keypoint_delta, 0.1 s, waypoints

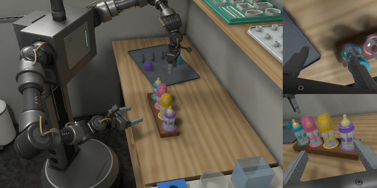R -28 889 1008, 79 20 58, 59 1 -80, 88. L 186 868 1386, 0 100 -1, -41 -1 -91, 78. Base. Camera 1855, 0 61 80, 100 -1 0

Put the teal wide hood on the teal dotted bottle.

R500500500501501499500499498 L513513556501501500497501502 B500500500
